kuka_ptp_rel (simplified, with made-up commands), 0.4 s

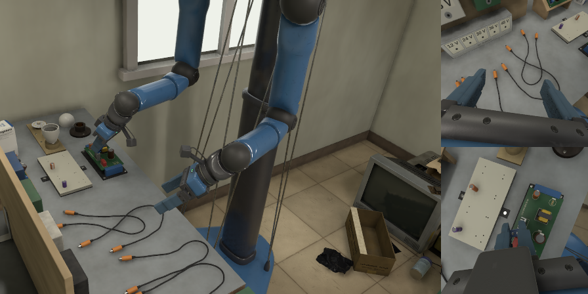R joints -18 -3 100 -30 -92 79, 452 -213 92, 23 -45 -86, -90 -44 0, 15. L joints 19 -11 113 43 -75 110, 481 198 170, 59 -49 -64, -72 -68 -13, 94. Torso joints 832. Base. Camera 1019 887 901, -61 -58 -54, -73 67 11

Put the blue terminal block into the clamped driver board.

R: PTP_REL {A1 -5.12, A2 3.71, A3 -7.07, A4 1.48, A5 -11.50, A6 27.27}
R: GRIP(10.8)
L: PTP_REL {A1 -0.06, A2 -0.04, A3 0.07, A4 -0.04, A5 0.03, A6 0.05}
